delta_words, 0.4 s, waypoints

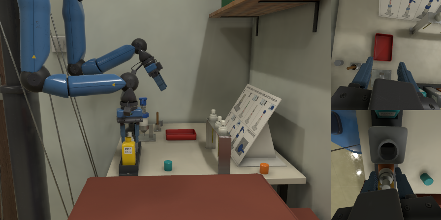R -140 366 1118, -1 100 0, 97 1 23, 41. L -12 207 1448, 50 86 -3, -6 0 -100, 56. Base. Camera 466, 0 22 98, 100 1 0

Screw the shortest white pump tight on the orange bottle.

R right 0 ccw 46 L right 0 B500500500
